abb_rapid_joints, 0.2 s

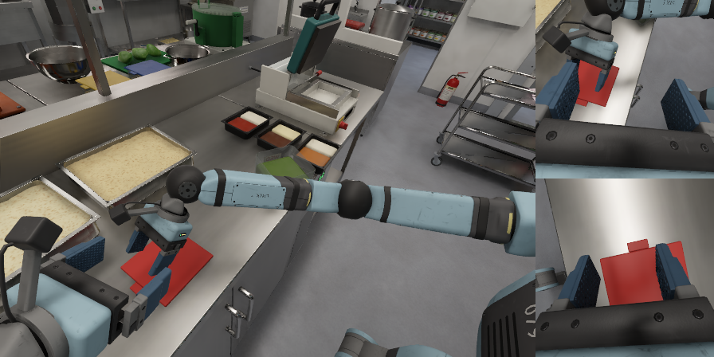R joints 70 -5 -55 53 -104 71 -41, 738 151 120, 6 66 -75, 100 -7 2, 64. L joints 52 34 -21 99 -82 79 -35, 640 221 289, 21 -89 -41, -98 -21 -5, 94. Torso joints 286. Camera 424 278 620, 34 -66 -67, -83 -54 11
T_ROB_R: MoveAbsJ [69.5,-4.7,-54.9,53.0,-103.8,71.1,-41.4], vmax, fine, tool0;
T_ROB_R: g_MoveTo 64.0;
T_ROB_L: MoveAbsJ [51.5,34.5,-21.2,99.0,-82.5,78.8,-35.3], vmax, fine, tool0;
T_ROB_L: g_MoveTo 94.0;
Set_torso [286.2];

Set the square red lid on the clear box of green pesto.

T_ROB_R: MoveAbsJ [71.8,-12.0,-54.9,37.3,-101.1,70.5,-52.1], vmax, fine, tool0;
